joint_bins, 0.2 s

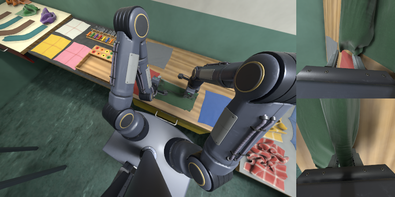R joints -44 47 -26 105 0 40 -70, 423 -43 837, 0 0 -100, 100 6 0, 33. L joints -8 46 0 148 -159 75 73, 420 169 854, 86 6 -51, -51 -3 -86, 39. Torso joints 473. Base. Head 30 66. Camera 24 30 1463, 35 20 -92, 50 -87 0

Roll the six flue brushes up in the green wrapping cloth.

124 125 126 134 126 119 129 70 128 117 127 130 127 111 121 84 128 128 128 128 128 128
